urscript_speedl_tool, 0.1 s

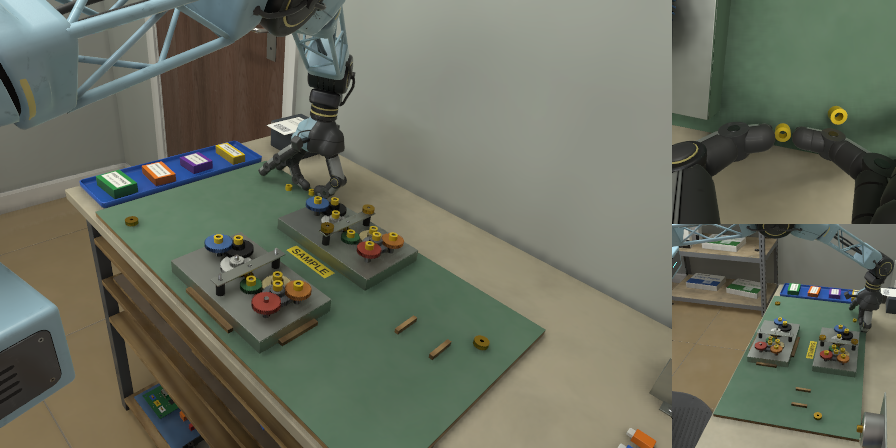R 1 575 1037, -7 99 -8, -82 0 58, 16, tips 0 -21 158, 30 125 157, 0 18 160, -30 125 157. Camera 596, 5 54 84, 99 -10 0

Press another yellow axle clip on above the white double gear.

speedl(in_tool([0.000, 0.000, 0.000, 0.00, 0.00, 0.00]), a=5)
rq_move(245)
set_thumb([0.000, 0.010, 0.000])
set_index([0.000, 0.000, 0.000])
set_middle([0.000, 0.000, 0.000])
set_ring([0.000, 0.000, 0.000])
